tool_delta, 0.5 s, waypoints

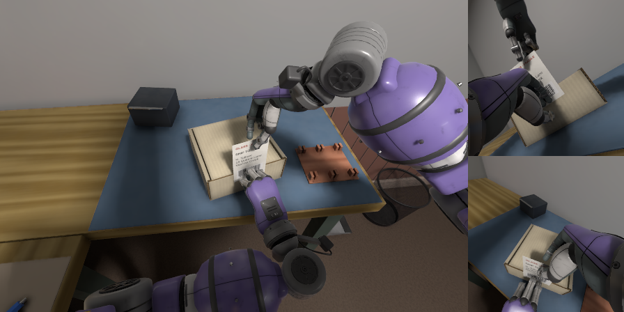R 42 305 322, -29 94 -20, -36 8 93, 8, tips 15 30 124, 15 63 125, 6 43 74, -10 40 66. L 47 436 296, -29 61 73, 23 79 -57, 16, tips 15 -31 124, 24 -63 125, 6 -63 125, -10 -40 66. Base. Camera 494, 0 75 67, 100 0 0

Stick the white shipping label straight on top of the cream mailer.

R498500505500500500495t500504500i500496500m500500500r500499500 L500499500500500500501t500500500i500500500m500497502r500500499 B500500500
